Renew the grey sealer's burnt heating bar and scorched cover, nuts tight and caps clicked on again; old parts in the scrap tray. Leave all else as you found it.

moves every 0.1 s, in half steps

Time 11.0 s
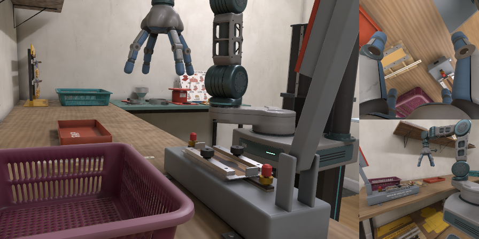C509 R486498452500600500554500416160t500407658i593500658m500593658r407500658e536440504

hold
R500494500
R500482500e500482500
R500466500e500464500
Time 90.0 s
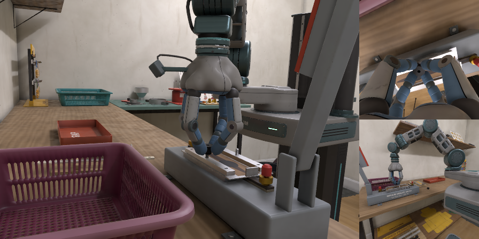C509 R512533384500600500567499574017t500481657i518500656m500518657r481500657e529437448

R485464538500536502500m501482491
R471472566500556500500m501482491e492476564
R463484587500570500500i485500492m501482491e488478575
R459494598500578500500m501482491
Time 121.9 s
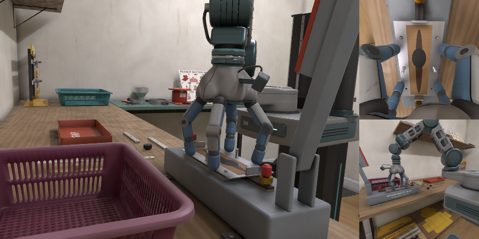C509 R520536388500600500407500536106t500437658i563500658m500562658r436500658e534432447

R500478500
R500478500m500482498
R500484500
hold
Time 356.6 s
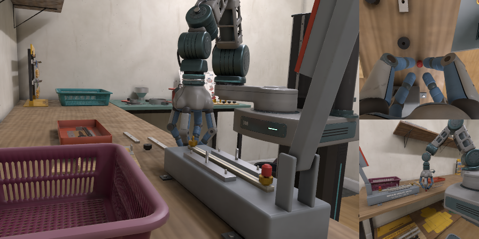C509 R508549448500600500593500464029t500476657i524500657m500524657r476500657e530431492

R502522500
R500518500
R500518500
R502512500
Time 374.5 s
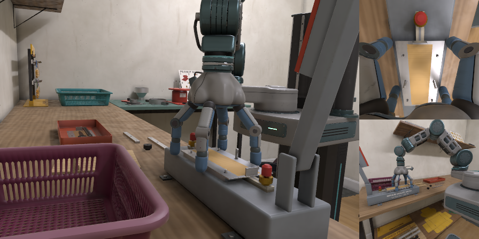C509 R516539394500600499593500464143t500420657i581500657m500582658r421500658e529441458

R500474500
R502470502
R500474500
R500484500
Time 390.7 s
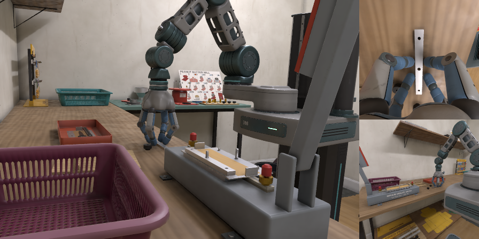C509 R482554488500600500594500465034t500473658i527500657m500527657r473500658e521433512

hold
Rt500506500i495500500m500495500r505500500
hold
Rt500506500i495500500m500495500r506500500
Rt500506500i495500500m500495500r506500500
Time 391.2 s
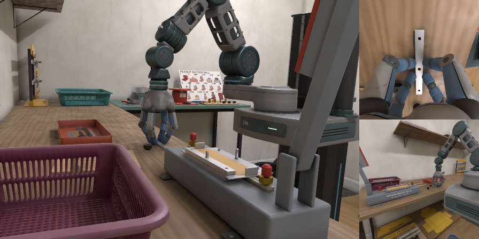C509 R482554488500600500594500465024t500479658i522500658m500522658r478500658e522433512

Rt500501500i499500500m500495500r506500500
Rt500504498i495500498m500495498r505500498
Rt500506497i491500496m500492496r508500496
Ri491500496
Rt500505498i492500497m500493497r507500496
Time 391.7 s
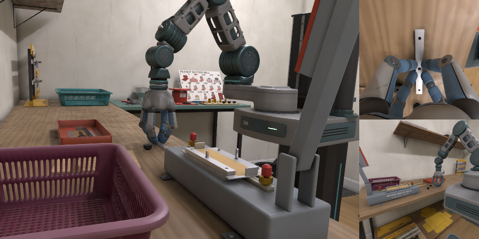C509 R482553488500600500594500465015t500483656i518500656m500517656r483500656e522433512

Rt500504498i494500497m500494497r506500497
Ri492500497m500493497r507500497
Rt500505498i491500496m500492496r509500496
Rt500506497i490500495m500491495r510500495
Rt500507497i489500495m500489495r511500495
R500496500t500508496i488500494m500488494r512500494
R500484500i487500493m500487494r513500493
R498462500t500509495i485500492m500486492r515500492
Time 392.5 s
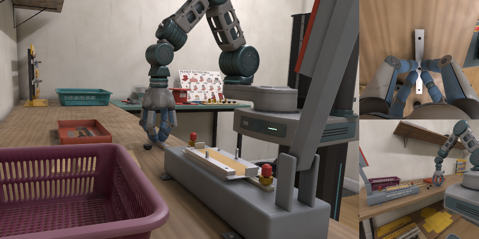C509 R482551488500600500594500465014t500484656i517500656m500517656r484500656e523432513

R500440500
R500420498t500511495i483500491m500484491r517500491
R503402493t500511494i482500490m500483490r518500490
R511404474t500512494i481500489m500481490r519500489
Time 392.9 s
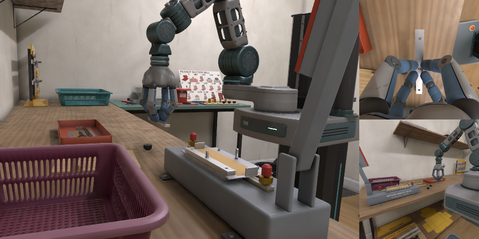C509 R483533487500600499594500465014t500484656i517500656m500517656r484500656e532426518

R525420446
R536448419
R543476404
R546494399
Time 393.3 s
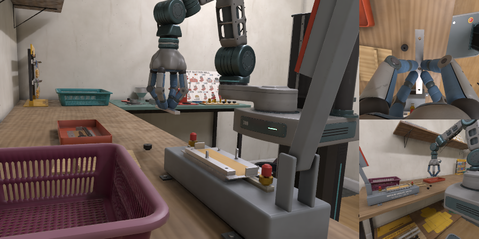C509 R491523469500600500594500465014t500484656i517500656m500517656r484500656e536424515

R548500397
R548500397500500500500
R546500397e486510444
R548502397e491512441
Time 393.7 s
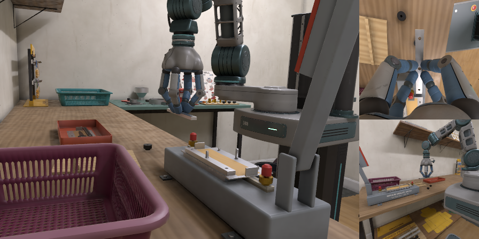C509 R501523447500600500594500465014t500484656i517500656m500517656r484500656e534425504

R548500399e492514437
R548500399
R546500397
R546500397
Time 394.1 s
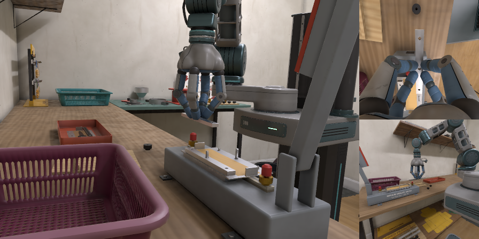C509 R512523425500600501594500465014t500484656i517500656m500517656r484500656e532428489

R546500399498502500500
R548500399
R548500399
R545502403
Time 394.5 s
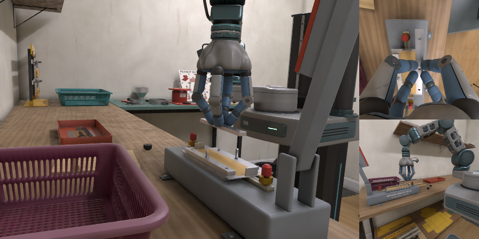C509 R522523403500600500593500464014t500484656i517500656m500517656r484500656e532432471

R539506414
R529516436e507528444
R517530465
R507528485
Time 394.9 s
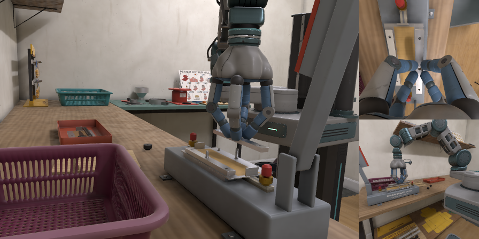C509 R527527391500600500593500464014t500484656i517500656m500517656r484500656e534437459

hold
R500502500
hold
hold
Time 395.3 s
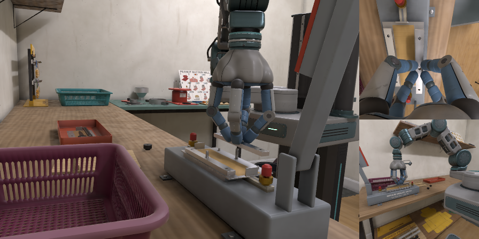C509 R527529391500600500593500464014t500484656i517500656m500517656r484500656e534438458

R500502502
R498506502498500500500
R498510502
R498510500
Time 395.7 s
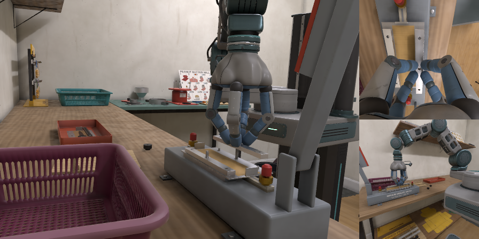C509 R527530391500600499593500464014t500484656i517500656m500517656r484500656e534438458

R500510500
R500510500
R500510500
R500510500
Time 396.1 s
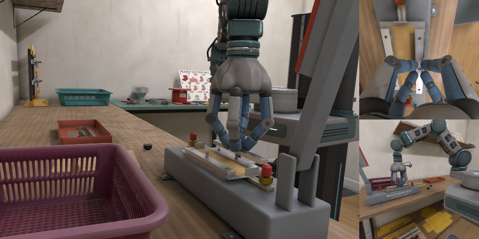C509 R527533391500600499593499464014t500484656i517500656m500517656r484500656e534439457

R500510500
R500510500
R500510500
R500510500
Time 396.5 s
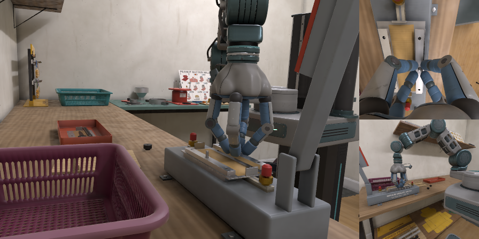C509 R527535391500600499593499464014t500484656i517500656m500517656r484500656e534439457

R500508502
hold
R500500500
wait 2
Rt500510494i483500490m500483490r517500490
Rt500502498i493500496m500494496r506500496
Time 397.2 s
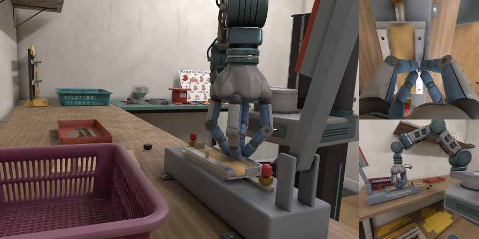C509 R527536391500600499593500464014t500484656i517500656m500517656r484500656e534440456

Rt500492501i506500500m500506500r493500500
Rt500488501i511500501m500511501r488500501
Rt500487502i512500502m500512502r487500502
Rt500494501i507500502m500507502r492500502
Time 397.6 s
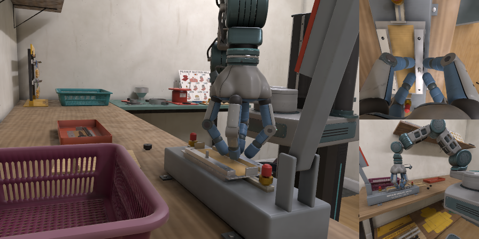C509 R527536391500600499593500464029t500475657i524500656m500523656r477500656e534440456

Rr498500501
hold
R500490500
R500474500
